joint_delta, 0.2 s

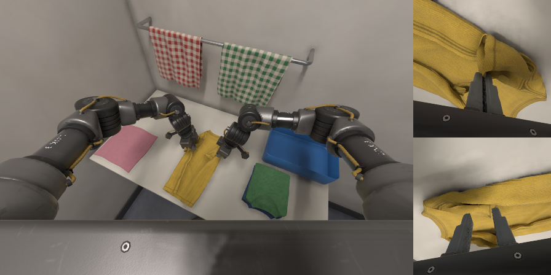R joints 66 21 -94 96 -62 -27 94, 485 -68 92, 15 24 -96, -89 46 -2, 31. L joints 69 12 -99 71 -62 -5 48, 528 69 63, -5 -21 -98, 99 -14 -2, 2. Torso joints 855. Base. Head 0 56. Camera 121 0 759, 56 0 -83, 0 -100 0

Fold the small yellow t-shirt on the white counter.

R503485498480493509495500 L497513528485496517541498 B500500500
